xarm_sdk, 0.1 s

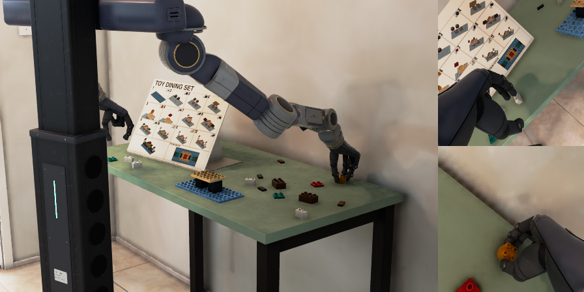R 665 -403 780, 0 0 -100, 96 -27 0, 23, tips 15 28 124, 23 67 125, 5 66 125, -10 40 59, -21 40 54. L 382 289 886, 0 0 -100, -82 57 0, 41, tips 15 -18 124, 24 -75 126, 7 -75 126, -10 -40 66, -21 -39 60. Base. Camera -1294 -1235 1413, 81 54 -24, 55 -83 -1
right.set_servo_cartesian([664.7, -402.6, 780.3, 179.9, -0.2, 74.2])
right.set_gripper_position(206)
right.move_thumb(15.5, 28.1, 124.2)
right.move_index(23.4, 66.9, 125.4)
right.move_middle(5.0, 65.8, 125.2)
right.move_ring(-9.5, 40.0, 58.6)
right.move_little(-21.2, 39.7, 53.6)
left.set_servo_cartesian([381.6, 289.1, 886.3, 180.0, -0.1, -124.8])
left.set_gripper_position(364)
left.move_thumb(14.6, -18.4, 124.4)
left.move_index(23.6, -74.5, 125.6)
left.move_middle(6.7, -74.7, 125.7)
left.move_ring(-9.8, -40.0, 66.3)
left.move_little(-21.2, -38.9, 59.8)
base.move(0.0, 0.0, 0.0)

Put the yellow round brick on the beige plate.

right.set_servo_cartesian([662.2, -399.5, 796.2, 179.9, -0.2, 74.2])
right.set_gripper_position(71)
right.move_thumb(18.5, 61.1, 110.2)
right.move_index(21.4, 47.9, 119.4)
right.move_middle(5.2, 49.9, 118.2)
right.move_ring(-9.6, 40.8, 57.1)
right.move_little(-21.2, 40.8, 51.6)
left.set_servo_cartesian([381.4, 289.1, 886.3, 180.0, -0.1, -124.8])
left.set_gripper_position(369)
left.move_thumb(14.6, -18.6, 124.4)
left.move_index(23.0, -75.0, 125.5)
left.move_middle(6.6, -75.1, 125.6)
left.move_ring(-9.8, -40.0, 66.0)
left.move_little(-21.4, -39.3, 59.5)
base.move(-0.1, 0.0, 0.0)
